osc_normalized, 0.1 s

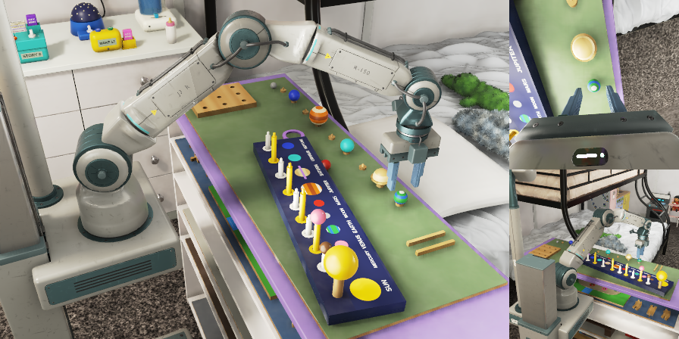R 644 -249 69, 0 1 -100, 98 -20 0, 45. Base. Camera -49 -999 754, 34 76 -56, 91 -42 -1

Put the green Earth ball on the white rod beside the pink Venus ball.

[0.003, -0.003, -0.065, 0.000, 0.000, 0.000, 0.18, 0.000, 0.000, 0.000]
